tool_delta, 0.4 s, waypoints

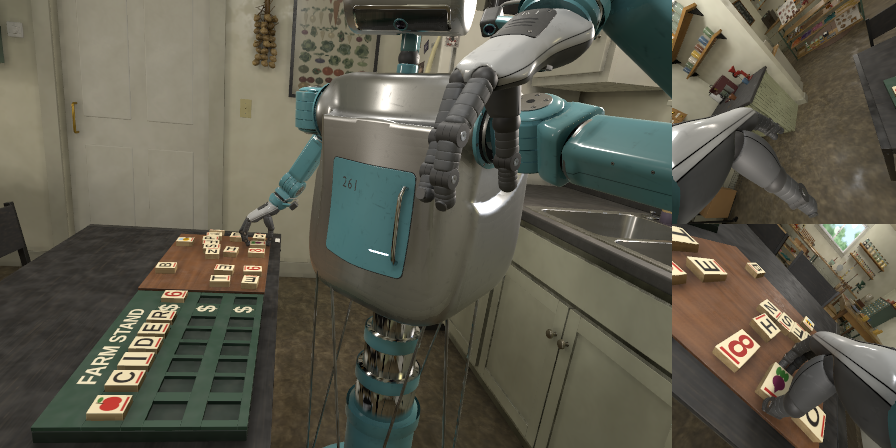R -219 455 1341, 0 100 0, -99 0 -17, 48, tips 15 15 125, 21 78 125, 4 78 125. L 118 51 344, 0 100 0, 73 0 68, 96, tips 15 12 123, 21 -106 124, 4 -106 125. Base. Camera 1234, 2 27 96, 100 -9 0

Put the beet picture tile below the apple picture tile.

R518513470500500501482t502525494i499485497m500491498 L499500499500500500500 B500500500
